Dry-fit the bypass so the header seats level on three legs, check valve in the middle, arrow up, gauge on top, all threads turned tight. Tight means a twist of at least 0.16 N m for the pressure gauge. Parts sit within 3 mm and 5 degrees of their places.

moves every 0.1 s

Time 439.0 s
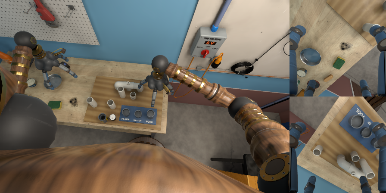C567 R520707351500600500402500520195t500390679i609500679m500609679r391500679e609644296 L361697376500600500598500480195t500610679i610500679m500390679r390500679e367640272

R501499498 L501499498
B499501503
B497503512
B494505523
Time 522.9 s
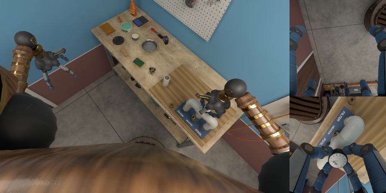C567 R597703317499600500589501545043t500470679i531500679m500533679r468500678e645637223 L361697376500600500598500480195t500610679i610500679m500390679r390500679e366640273

R501500498500548499500
R501500498500548499500
R501500498500547499500e461529493
R501500498500547499500
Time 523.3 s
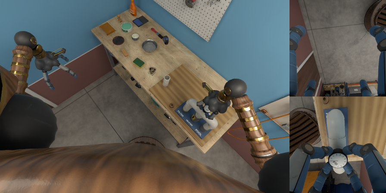C567 R597703317500600500596500473043t500470679i531500679m500533679r468500678e628651218 L361697376500600500598500480195t500610679i610500679m500390679r390500679e366640273

R501500498500543500500e475516498
R501500498500537500500e499501502
R501500499500529500500t500509496i485504494m498484493e513492504
R501500499500523500500e517490504
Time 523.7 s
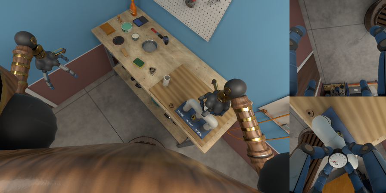C567 R597703317500600500570500429043t500470678i531498679m502533679r468503678e624654218 L361697376500600500598500480195t500610679i610500679m500390679r390500679e366640273

R501500498500517500500i486507494m495484493r514498494e517490504
R501500498500512500500e515490504
R501500498500507500500m494484493r514496494e510493503
hold
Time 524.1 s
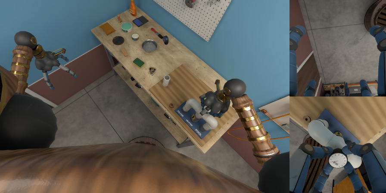C567 R597703317500600500559500419043t500470679i531498679m502533679r468503678e630650219 L361697376500600500598500480195t500610679i610500679m500390679r390500679e366640273

Ri486508494m493484493r514494494
hold
hold
R501500499500500500500
R500500499500499500500t500508496i487504494m496486494r513496494
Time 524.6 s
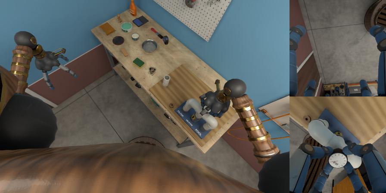C567 R597703317500600500560500420043t500470679i531500679m502533679r468503678e630649219 L361697376500600500598500480195t500610679i610500679m500390679r390500679e366640273

Rt500504499i494503498m497494498r506497498
Rt500499500i500499500m501500500r500501500
Rt500499500i501500500m500501500r499500500
Rt500498500i502500500m500501500r498500500
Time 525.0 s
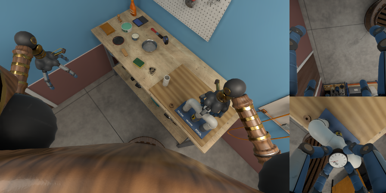C567 R597703317500600500561500420046t500468679i532500679m502534679r466503679e631649219 L361697377500600500598500480195t500610679i610500679m500390679r390500679e366640273

Rt500498500i502500500m500502500r498500500
Rt500496500i504500500m500504500r496500500
Rt500492500i508500500m499508500r493498500
Rm498505500r495498500
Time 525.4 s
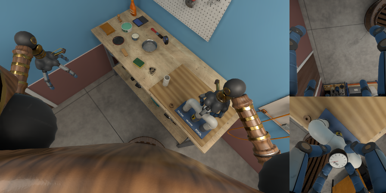C567 R597703317500600500560500420058t500462679i538500679m502540679r461502679e630649219 L361697376500600500598500480195t500610679i610500679m500390679r390500679e366640273

Rr497498500
Rt500499500i501500500m499499500
R501496498500498500500t500495500i505500500m499505500r494499500e506496503
R501491498500497500500t500489500i511500500m500511500r489499500e513491505
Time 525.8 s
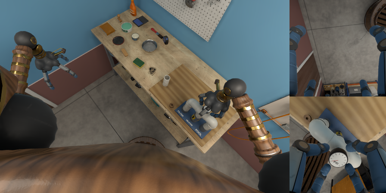C567 R597702317500600500561500421063t500458679i541500679m500541679r458501679e631649220 L361697376500600500598500480195t500610679i610500679m500390679r390500679e366640273

R501481498500494500500t500487500i513500500m500513500r487499500e522483509
R502471497500491500500e523482510
R509466490500488501500e522481501
R518466481500486501500e522477487
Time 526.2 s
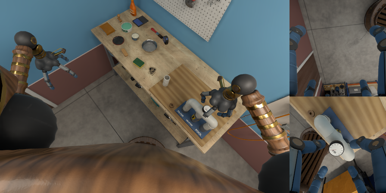C567 R599689314500600500573500432089t500446679i554500679m500554679r446500679e641641221 L361697376500600500598500480195t500610679i610500679m500390679r390500679e366640273

R523472475500486500500e529464480
R523480473500488500500e532456478
R518487478500491501500e523464481
R512492487499494501500e516475489
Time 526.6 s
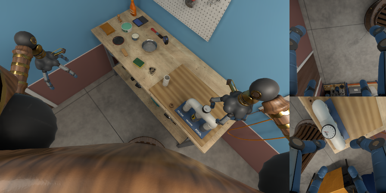C567 R607681305500600501583500445089t500446679i554500679m500554679r446500679e652625212 L360696377500600500598500480195t500610679i610500679m500390679r390500679e366640274

R506496494e510485498
hold
R500499499500500500500
hold
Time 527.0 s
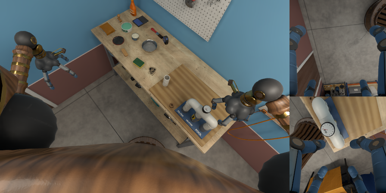C567 R608680304500600500584500446089t500446679i554500679m500554679r446500679e655621211 L361697377500600500598500480195t500610679i610500679m500390679r390500679e366640273

hold
R500500498
hold
hold
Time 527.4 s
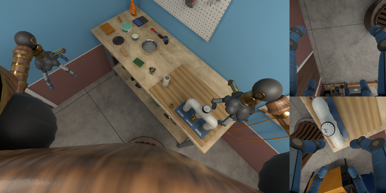C567 R608680304500600500584500446089t500446679i554500679m500554679r446500679e655621211 L361696377500600500598500480195t500610679i610500679m500390679r390500679e366640273

hold
hold
R500500498
hold
hold
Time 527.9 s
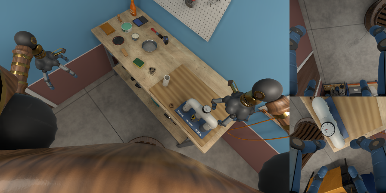C567 R608681303500600500584500446089t500446679i554500679m500554679r446500679e655621211 L361697377500600500598500480195t500610679i610500679m500390679r390500679e366640273

R501500499
hold
hold
hold
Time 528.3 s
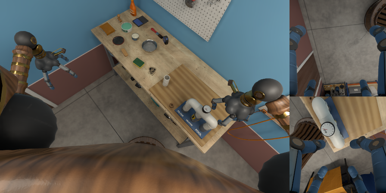C567 R608681304500600500584500446089t500446679i554500679m500554679r446500679e655621211 L361697377500600500598500480195t500610679i610500679m500390679r390500679e366640273

hold
hold
hold
hold
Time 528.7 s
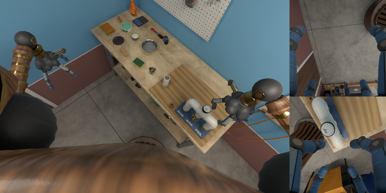C567 R608681304500600500584500446089t500446679i554500679m500554679r446500679e655621211 L361697377500600500598500480195t500610679i610500679m500390679r390500679e366640273

done
